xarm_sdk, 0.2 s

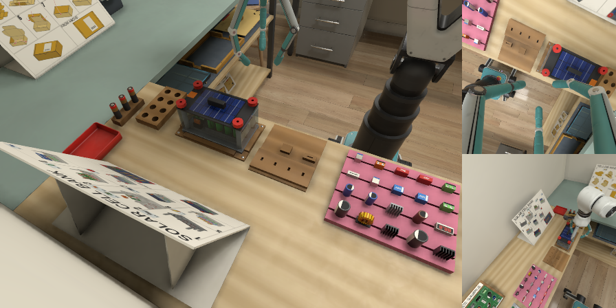R 363 -354 1045, 0 0 -100, -13 -99 0, 60, tips 0 -36 200, 32 18 200, -31 18 200. Base. Camera 872 -144 1409, -52 -32 -79, -45 89 -7
arm.set_servo_cartesian([363.0, -353.5, 1045.5, 180.0, 0.0, -7.4])
arm.set_gripper_position(291)
arm.move_thumb(0.0, -36.4, 199.5)
arm.move_index(31.7, 18.4, 199.7)
arm.move_middle(-31.3, 18.0, 199.6)
base.move(0.0, 0.0, 0.0)

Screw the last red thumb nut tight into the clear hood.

arm.set_servo_cartesian([362.1, -353.2, 1047.9, 180.1, 0.3, -7.5])
arm.set_gripper_position(293)
arm.move_thumb(0.0, -35.9, 199.6)
arm.move_index(31.3, 18.3, 199.7)
arm.move_middle(-30.7, 18.4, 199.7)
base.move(0.0, -0.1, 0.0)
